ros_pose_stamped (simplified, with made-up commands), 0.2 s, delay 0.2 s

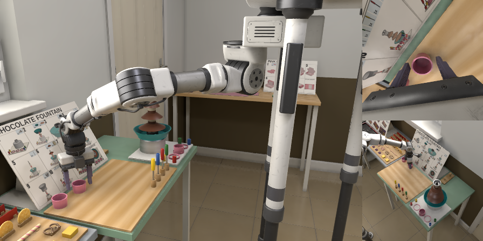R 783 134 39, 0 0 -100, -64 -77 0, 65. Base. Camera 176 947 562, 26 -92 -29, -96 -27 0
pose: {position: {x: 0.7831, y: 0.1336, z: 0.0391}, orientation: {x: -0.940, y: 0.341, z: -0.001, w: 0.001}}
gripper: {position: 0.0654}
base: {forward: 0.0000, left: 0.0000, turn_left: 0.000}

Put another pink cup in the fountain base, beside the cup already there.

pose: {position: {x: 0.7829, y: 0.1335, z: 0.0386}, orientation: {x: -0.940, y: 0.341, z: -0.001, w: 0.001}}
gripper: {position: 0.0354}
